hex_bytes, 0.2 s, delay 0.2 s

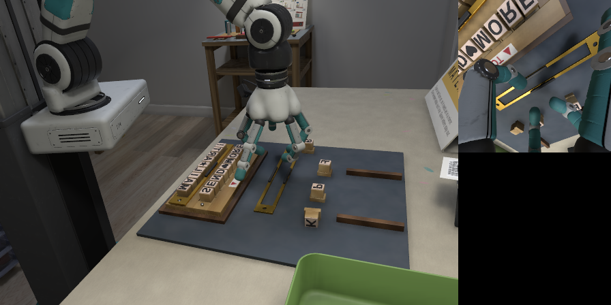R 61 348 661, 0 100 0, 93 -1 -36, 46, tips 0 -31 132, 112 -36 129, 18 25 133, -18 25 133, -112 -37 129. Base. Camera 408, -4 45 89, 100 10 0

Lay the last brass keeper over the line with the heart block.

8008057F6800800800B5F800800800800800800800800800800800800800800800800800800
